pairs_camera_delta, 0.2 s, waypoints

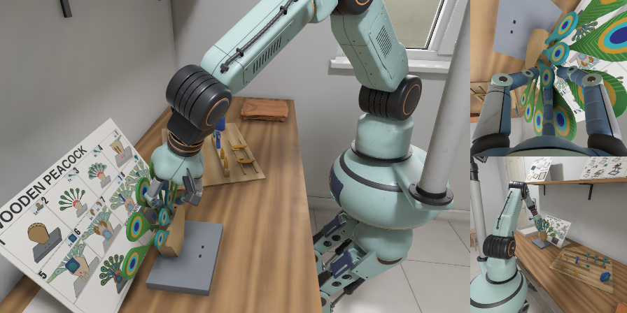R -139 79 600, -34 66 66, -93 -34 -14, 34, tips 0 -26 147, 22 11 146, -22 12 147. Base. Camera 595, 2 -85 -52

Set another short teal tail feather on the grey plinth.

position x=+1 y=-3 z=-3 grip=+1 thumb thumb_x=+0 thumb_y=+2 thumb_z=+0 index index_x=+0 index_y=+2 index_z=+0 middle middle_x=+0 middle_y=+1 middle_z=+0 | base forward=+0 left=+0 turn_left=+0.0
